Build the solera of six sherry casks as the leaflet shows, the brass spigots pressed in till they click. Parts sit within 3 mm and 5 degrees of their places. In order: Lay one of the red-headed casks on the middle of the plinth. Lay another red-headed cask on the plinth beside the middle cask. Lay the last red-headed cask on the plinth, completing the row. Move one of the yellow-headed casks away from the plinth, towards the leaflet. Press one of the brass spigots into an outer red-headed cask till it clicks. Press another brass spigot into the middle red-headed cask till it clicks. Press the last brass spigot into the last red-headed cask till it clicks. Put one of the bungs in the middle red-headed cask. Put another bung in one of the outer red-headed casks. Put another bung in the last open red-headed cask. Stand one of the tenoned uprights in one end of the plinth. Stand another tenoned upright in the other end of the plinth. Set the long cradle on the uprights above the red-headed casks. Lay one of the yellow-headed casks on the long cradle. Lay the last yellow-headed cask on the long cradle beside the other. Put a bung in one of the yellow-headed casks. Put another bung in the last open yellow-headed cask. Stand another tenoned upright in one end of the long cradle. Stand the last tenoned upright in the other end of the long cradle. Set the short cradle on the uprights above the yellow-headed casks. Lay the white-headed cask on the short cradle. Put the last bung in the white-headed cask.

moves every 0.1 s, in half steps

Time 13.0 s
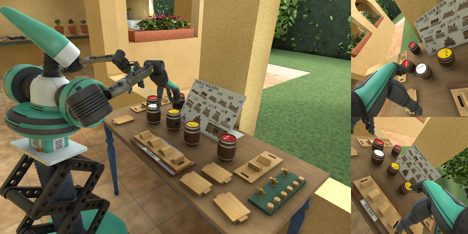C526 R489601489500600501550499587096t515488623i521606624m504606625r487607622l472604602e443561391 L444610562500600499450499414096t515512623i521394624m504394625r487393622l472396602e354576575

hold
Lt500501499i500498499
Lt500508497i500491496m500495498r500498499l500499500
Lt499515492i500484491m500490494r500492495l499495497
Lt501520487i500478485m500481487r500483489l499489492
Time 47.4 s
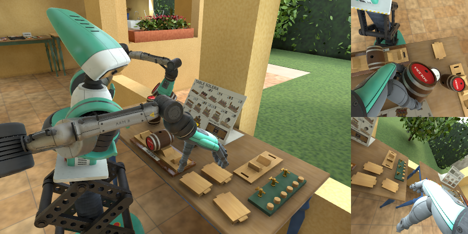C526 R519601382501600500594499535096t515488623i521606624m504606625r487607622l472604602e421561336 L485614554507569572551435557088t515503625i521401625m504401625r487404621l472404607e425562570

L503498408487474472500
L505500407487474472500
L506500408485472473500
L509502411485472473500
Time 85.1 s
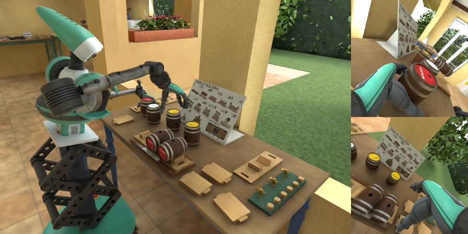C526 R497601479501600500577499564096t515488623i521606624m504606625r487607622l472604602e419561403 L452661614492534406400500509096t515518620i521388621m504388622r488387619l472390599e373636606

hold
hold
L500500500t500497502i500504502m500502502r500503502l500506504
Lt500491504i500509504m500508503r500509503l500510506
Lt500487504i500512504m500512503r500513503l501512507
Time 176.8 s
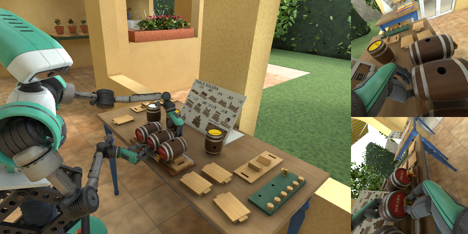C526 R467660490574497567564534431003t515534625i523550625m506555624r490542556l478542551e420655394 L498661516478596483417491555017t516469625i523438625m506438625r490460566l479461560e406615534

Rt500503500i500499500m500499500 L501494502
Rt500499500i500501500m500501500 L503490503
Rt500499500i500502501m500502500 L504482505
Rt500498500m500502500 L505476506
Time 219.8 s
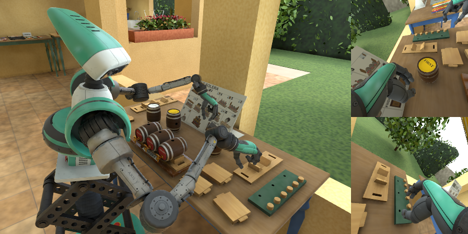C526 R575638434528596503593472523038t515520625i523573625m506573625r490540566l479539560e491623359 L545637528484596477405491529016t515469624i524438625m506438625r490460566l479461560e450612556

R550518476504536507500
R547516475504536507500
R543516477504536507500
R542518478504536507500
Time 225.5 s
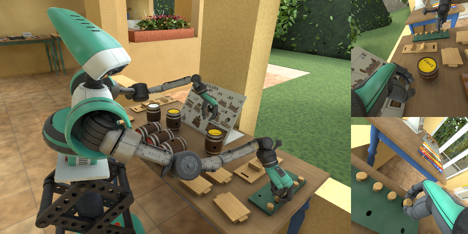C526 R605663418502600501563500422017t515531624i524562625m506564625r491541557l479540551e509619403 L545637528484596477405491529016t515469624i524438625m506438625r490460566l479461560e450612556

R499462498l500501500e507486489
R500468500m500496499e506488492
R500478500e505492496
R498490501
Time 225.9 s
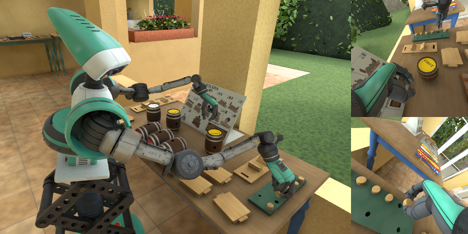C526 R604658418502600501562500422017t515531624i523562625m506564625r490542556l478541551e510617401 L545637528484596477405491529016t515469624i524438625m506438625r490460566l479461560e450613556

R500494500
hold
hold
hold
R493496511501496502500
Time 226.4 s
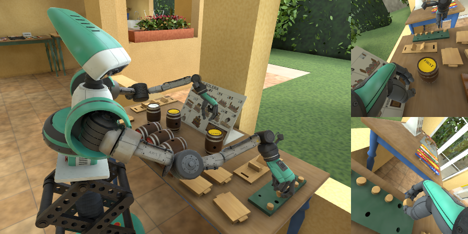C526 R604657418501600501563500422017t515531624i523562625m506564625r490542556l478541551e510617401 L545637528484596477405491529016t515469624i524438625m506438625r490460566l479461560e450612556

R485490526501490502500
R472482542503480503500
R463474552505472503500
R454470560505466503500
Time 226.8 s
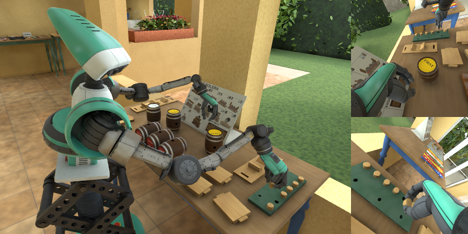C526 R598653428500600503574503433017t515531624i523562625m506564625r490542556l478541551e508621398 L545637528484596477405491529016t515469624i524438625m506438625r490460566l479461560e450612556

R448468560504464505500t501510498i499495499m500494498
R445470559505462506500t501511497i499494498m500494497
R444472558505462506500
R443474559504462505500l500501499
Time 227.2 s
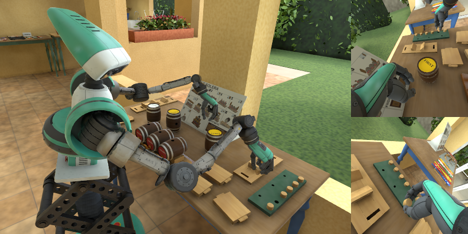C526 R587647440496600505589506455016t515531624i523562625m506563625r490542556l478541551e506625395 L545637528484596477405491529016t515469624i524438625m506438625r490460566l479461560e450612556

R441476558504462505500t501512497r500501499e491510487
R439476557504460505500
R437478556504462505500
R436478557504462505500
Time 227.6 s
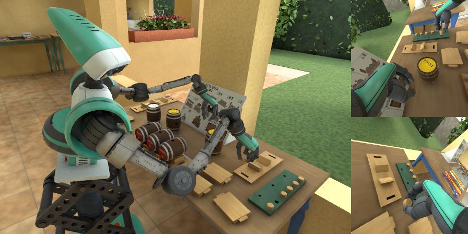C526 R574643452492600506598509481016t515531625i523562625m506563625r490543556l478542551e504628393 L545637528484596477405491529016t515469624i524438625m506438625r490460566l479461560e450612556

R436478557503462503500
R433480554503460503500
R433480551504462502500
R432480550504462502500
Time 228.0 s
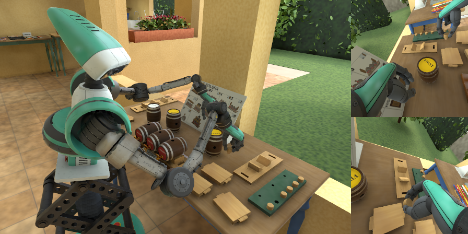C526 R560638463490599505599509509016t515531625i523562625m506563625r490543556l478542551e502630394 L545637528484596477405491529016t515469624i524438625m506438625r490460566l479461560e450612556

R432482550501462502500
R431482551501462502500t501510497i499495499m500495498
R429482550503462500500i499496499e499502508
R427482547503462500500t501508498m500496499
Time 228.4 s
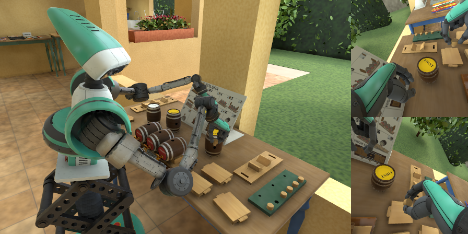C526 R546635473490599503593509536016t515531624i523562625m506564625r490543556l478542551e502631396 L545637528484596477405491529016t515469624i524438625m506438625r490460566l479461560e450612556

R427482544503462500500t501509498m500495499
R427484544503462500500t501510497
R427486544502462499500t501509498
R426486542502460499500m500495498
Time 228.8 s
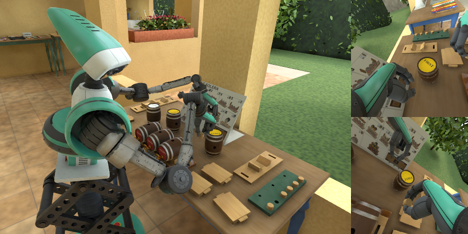C526 R530632482490600501580507560017t515531625i523562625m506564625r490543556l478542551e501632399 L545637528484596477405491529016t515469624i524438625m506438625r490460566l479461560e450612556

R424484541502462499500
R423486539503462497500
R425486538503462497500t501510497
R423488536503462497500
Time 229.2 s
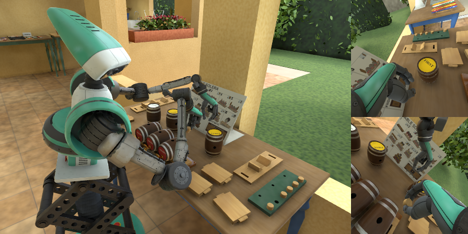C526 R515629491493600499561505579017t515531625i523562625m506563625r490543556l478542551e501633404 L545637528484596477405491529016t515469624i524438625m506438625r490460566l479461560e450612556

R425490535503462497500
R423492533503462497500
R422492532505462496500
R421494530505462496500
